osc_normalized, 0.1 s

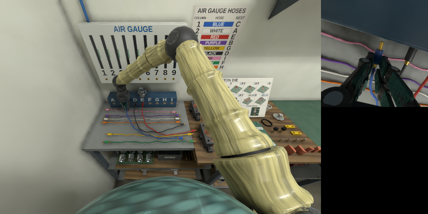R 823 119 924, 1 0 -100, -19 -98 0, 13. Base. Camera 131 -16 1563, 70 -14 -70, -19 -98 0

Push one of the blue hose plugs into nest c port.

[0.016, -0.002, -0.008, 0.000, 0.000, 0.000, 0.99, 0.000, 0.000, 0.000]
